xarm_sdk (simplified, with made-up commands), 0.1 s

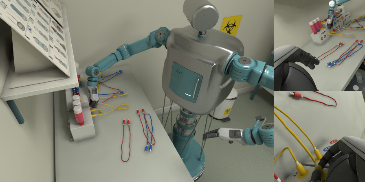R 531 -398 97, 29 -30 -91, 30 93 -21, 0, tips 21 37 106, 18 59 108, 7 45 63. L 292 327 250, -18 -34 -92, -64 75 -15, 96, tips 15 12 123, 21 -106 124, 4 -106 125. Base. Camera 920 491 978, -51 -58 -64, -75 66 0
right.set_servo_cartesian([531.1, -397.9, 96.6, -166.8, 20.8, 167.0])
right.set_gripper_position(0)
right.move_thumb(20.8, 37.0, 105.8)
right.move_index(18.4, 58.7, 108.4)
right.move_middle(6.5, 45.0, 62.6)
left.set_servo_cartesian([291.7, 327.3, 250.3, -170.8, -20.5, -143.0])
left.set_gripper_position(850)
left.move_thumb(15.2, 12.0, 123.1)
left.move_index(21.2, -105.7, 124.2)
left.move_middle(4.1, -106.2, 125.3)
base.move(0.0, 0.0, 0.0)

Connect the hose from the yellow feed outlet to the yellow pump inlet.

right.set_servo_cartesian([532.6, -398.4, 97.8, -166.7, 21.0, 167.0])
right.move_thumb(20.8, 35.9, 105.9)
right.move_index(18.4, 59.6, 108.3)
right.move_middle(6.5, 45.0, 62.0)
left.set_servo_cartesian([291.7, 327.3, 250.0, -170.8, -20.5, -143.0])
